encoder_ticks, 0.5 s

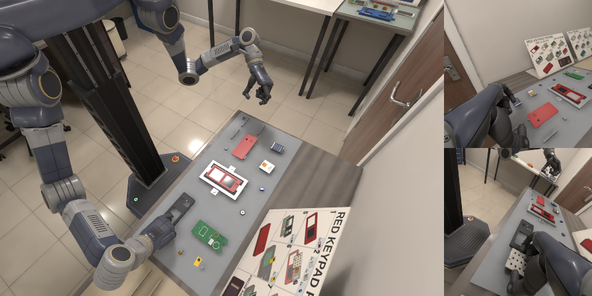R joints 53 33 -48 74 62 -107 -84, 408 -254 5, -17 0 -99, 3 100 -1, 24, tips 17 19 107, 17 73 108, 6 44 74, -10 40 67, -21 39 59. L joints 88 21 -50 105 71 -92 -21, 410 295 139, 8 -52 -85, -96 19 -21, 32, tips 16 -15 108, 16 -79 109, 6 -43 74, -10 -40 66, -22 -39 60. Torso joints 615. Base. Camera 685 -276 736, -34 45 -82, 81 58 -2
2653,2423,1497,2895,2749,835,1093,24,17,19,107,17,73,108,6,44,74,-10,40,67,-21,39,59,3055,2289,1483,3244,2852,1004,1805,32,16,-15,108,16,-79,109,6,-43,74,-10,-40,66,-22,-39,60,615,0,0,2048

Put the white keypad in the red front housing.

2649,2428,1504,2919,2757,818,1119,9,16,24,106,17,69,106,6,44,69,-10,40,62,-21,39,56,3055,2289,1483,3244,2852,1004,1805,32,16,-15,108,16,-80,109,6,-43,74,-10,-40,66,-21,-39,60,615,0,0,2048
